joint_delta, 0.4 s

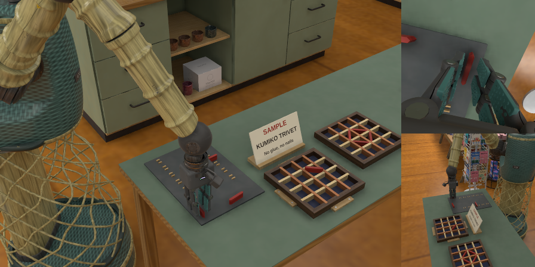R joints 144 22 -11 112 -22 -29 52, 648 -455 39, 1 0 -100, -82 -57 0, 23. Torso joints 622. Base. Camera 747 -1397 982, -7 80 -59, 100 7 -3

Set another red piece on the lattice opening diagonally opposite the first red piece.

R489500501498500509500500 B500500500
